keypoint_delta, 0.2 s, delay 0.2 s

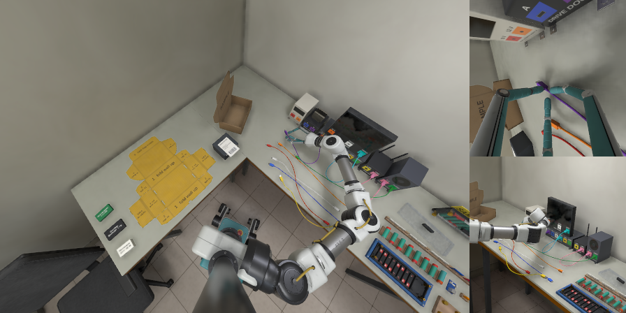R 355 910 514, -50 67 55, -5 61 -79, 18, tips 0 -17 199, 11 5 198, -15 8 199. Base. Camera 928, 0 93 37, 100 0 0

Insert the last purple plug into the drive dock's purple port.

R486487492525492526534522502t500499500i519517505m498501500 B500500500
